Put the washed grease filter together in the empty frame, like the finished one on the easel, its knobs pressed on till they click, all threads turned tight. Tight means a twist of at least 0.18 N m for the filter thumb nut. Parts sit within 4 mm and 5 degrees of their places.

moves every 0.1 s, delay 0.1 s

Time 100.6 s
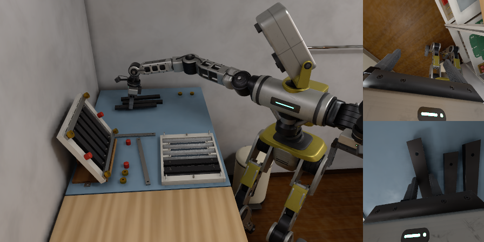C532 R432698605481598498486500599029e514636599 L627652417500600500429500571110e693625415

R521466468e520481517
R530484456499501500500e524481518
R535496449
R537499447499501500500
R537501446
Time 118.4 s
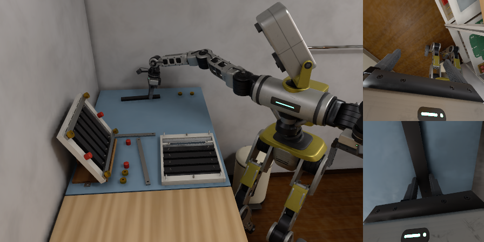C532 R455703639480598497483500599029e532635614 L627652417500600500429500571110e693625415

R500477499500499500500
R503463491500494500500
R507456479500486500500
R512467464500474500500
R516484451499465500500
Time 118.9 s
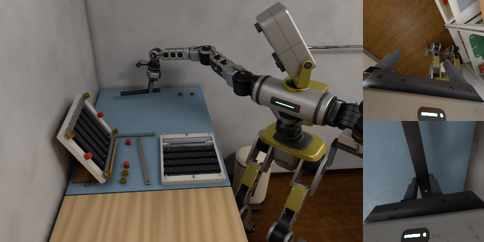C532 R456689634481598495473500596029e535629616 L627652417500600500429500571110e693625415

R517496445499461500500e517498507
R518499444499460500500e511502505
R519501444499459499500e507503503
R519501444499459499500e501503501
R519501444499460500500e498503500
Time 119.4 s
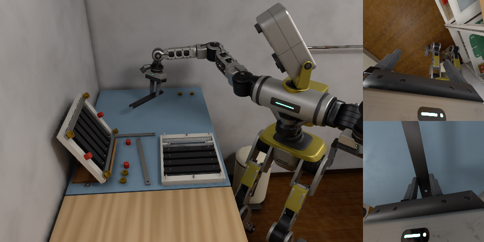C532 R465684607489598484418500557029e543627619 L627652417500600500429500571110e693626415

R519501445499460500500e495505499
R519500446499460500500
R518500446499460500500
R519500446500460499500
R519500446500460499500
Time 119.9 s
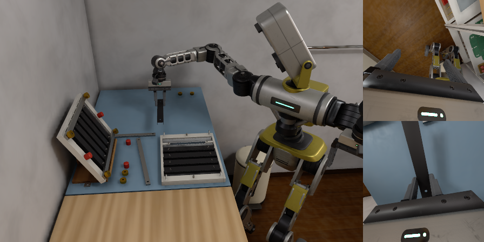C532 R475685578502598481401500486029e540629618 L627652417500600500429500571110e693625415

R519500447499461500500
R519500447499461500500e471512484
R518500448500460499500
R517500448500460499500
R518500448499461500500
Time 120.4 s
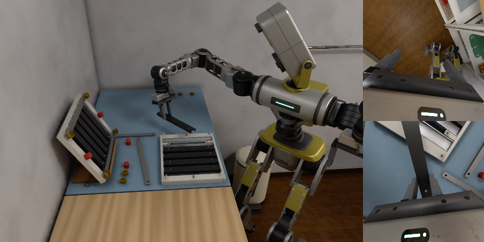C532 R485685549515598488437500423029e525633610 L627652417500600500429500571110e693625415

R518501449499462500500
R516509452500464500500
R514519458500468500500
R508524474500479500500
R503522489499491500500
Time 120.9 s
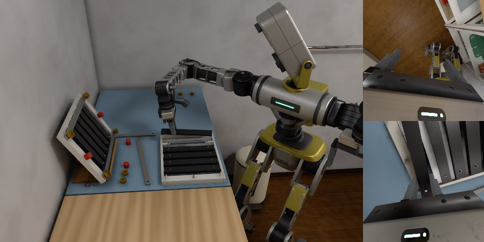C532 R494689523520598500500500400029e507641591 L627652417500600500429500571110e693625415

R501514498
hold
hold
hold
hold
R500500500
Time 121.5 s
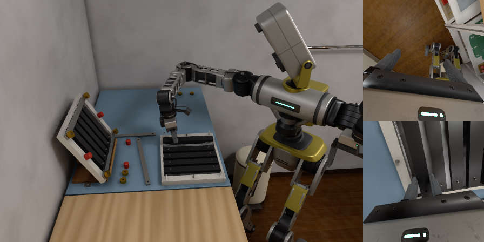C532 R495695521520598501508500400029e506642589 L627652417500600500429500571110e693625415

R500502500
R500504500
R500505500
R500506500
R500506500
R500505500
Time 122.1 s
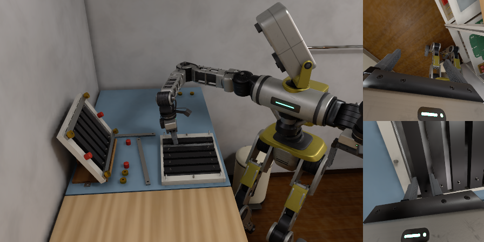C532 R495697521520598501508500400029e506642589 L627652417500600500429500571110e693625415

R500505500
R500505500
R500505500
R500505500
hold
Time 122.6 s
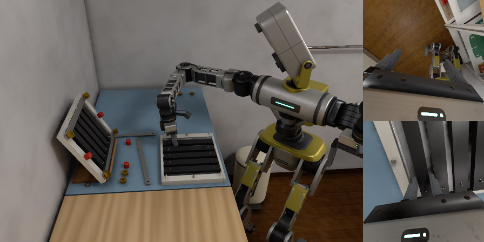C532 R495700521520598501508500400029e506643589 L627652417500600500429500571110e693625415

hold
hold
R500500500500500500510
R500500500500500500505
hold
hold
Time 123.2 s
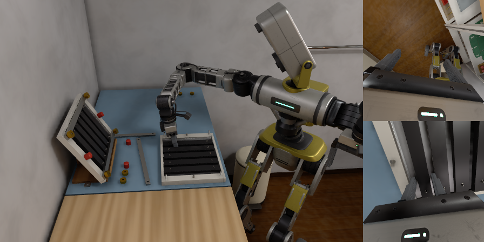C532 R495701521520598501508500400034e506643589 L627652417500600500429500571110e693625415

R500495500
R500485500
R496473495500505500500
R489463485500514502500
R482467475501524503494
